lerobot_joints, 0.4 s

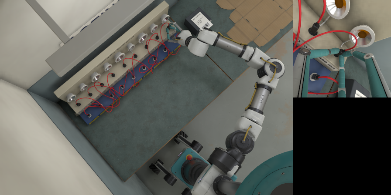R joints 93 82 -85 97 -127 44 -68, 721 -529 122, 79 -21 -57, -2 -95 32, 5, tips 0 -14 195, -3 5 198, -7 3 201. Torso joints 230. Base. Camera 381 68 1525, 12 -13 -98, -76 -64 0
{"j1.pos": 93.1, "j2.pos": 81.7, "j3.pos": -84.5, "j4.pos": 96.7, "j5.pos": -126.6, "j6.pos": 44.4, "j7.pos": -67.7, "grip.pos": 3, "thumb_x.pos": 0.0, "thumb_y.pos": -13.9, "thumb_z.pos": 195.2, "index_x.pos": -2.8, "index_y.pos": 5.1, "index_z.pos": 197.7, "middle_x.pos": -7.1, "middle_y.pos": 2.8, "middle_z.pos": 200.6, "t1.pos": 230.4, "forward.pos": 0.0, "left.pos": 0.0, "turn_left.pos": 0.0}

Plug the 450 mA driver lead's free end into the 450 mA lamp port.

{"j1.pos": 93.2, "j2.pos": 82.0, "j3.pos": -84.2, "j4.pos": 97.0, "j5.pos": -125.5, "j6.pos": 44.6, "j7.pos": -68.0, "grip.pos": 46, "thumb_x.pos": 0.0, "thumb_y.pos": 23.8, "thumb_z.pos": 177.7, "index_x.pos": -49.8, "index_y.pos": -28.6, "index_z.pos": 157.9, "middle_x.pos": 50.1, "middle_y.pos": -29.4, "middle_z.pos": 156.5, "t1.pos": 230.0, "forward.pos": 0.0, "left.pos": 0.0, "turn_left.pos": 0.0}
